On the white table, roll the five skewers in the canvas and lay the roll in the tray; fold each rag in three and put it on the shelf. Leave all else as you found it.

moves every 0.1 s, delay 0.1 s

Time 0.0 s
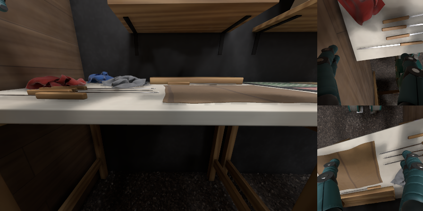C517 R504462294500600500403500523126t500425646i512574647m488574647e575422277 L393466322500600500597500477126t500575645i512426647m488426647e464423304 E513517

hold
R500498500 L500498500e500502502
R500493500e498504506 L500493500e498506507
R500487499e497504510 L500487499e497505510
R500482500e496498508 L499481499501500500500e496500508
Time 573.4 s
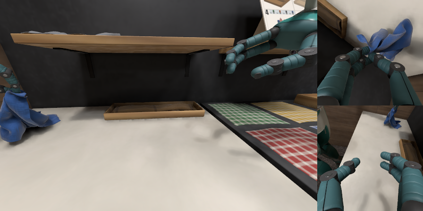C522 R540503304415552489477482596042t500470646i512529646m488529646e633474249 L390518327525583549426549454000t500505646i512493648m488500647e363471225 E495522

L519479482495487488500
L519479482495487489500e498481485
L519479482495486489500e499480486
L519480483495486489500e500481487
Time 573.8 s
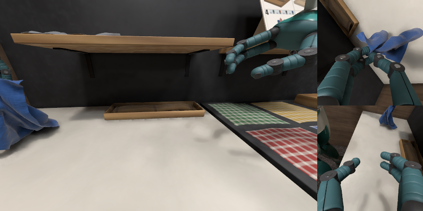C522 R540503304415552489477482596042t500470646i512529646m488529646e633474249 L398509319528582549447556437000t500505646i512493648m488500647e362463218 E495522

L518480483495487488500e500483486
L518479483495487488500
L519482484495487489500
L519481488495487489500
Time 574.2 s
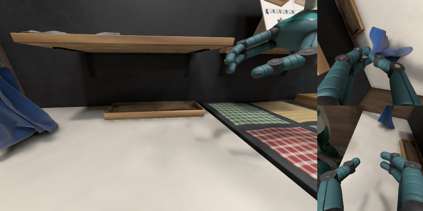C522 R540503304415552489477482596042t500470646i512529646m488529646e633474249 L407499312532581549471558424000t500505646i512493648m488500647e363455212 E495522

L519484491493487489500
L519485493493487489500
L520485495493488489500
L519486496492488489500
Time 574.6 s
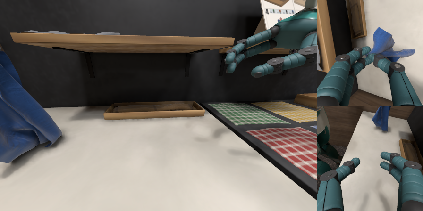C522 R540503304415552489477482596042t500470646i512529646m488529646e633474249 L416491308536580547499551414000t500505646i512493648m488500647e363454213 E495522

L520486496492487489500
L520486496493487489500
L519486496493487489500
L519486495493487489500
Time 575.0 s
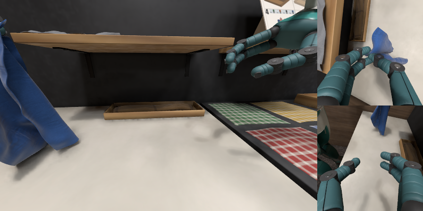C522 R540503304415552489477482596042t500470646i512529646m488529646e633474249 L424486306539580546521541411000t500505646i512493648m488500647e364455216 E495522

L520486496493488489500
L520486496492488489500
L519486496492487489500
L519486496493487489500
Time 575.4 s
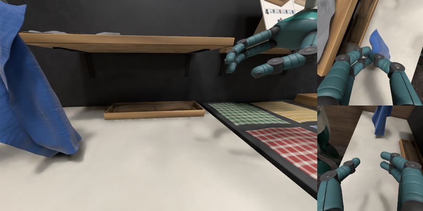C522 R540503304415552489477482596042t500470646i512529646m488529646e633474249 L433480305543578545544525414000t500505646i512493648m488500647e364455221 E495522

L520486496493488489500
L521487497492488489500
L521488499492487490500
L522489500491488490500
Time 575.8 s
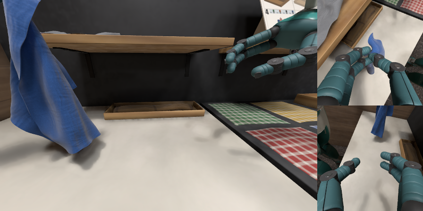C522 R540503304415552489477482596042t500470646i512529646m488529646e633474249 L442474303547576545562507422000t500505646i512493648m488500647e366455227 E495522

L522489499491488489500e506498516
L522489500491488489500e506497515
L522489500491488489500e508495516
L522490500491488489500e508496516
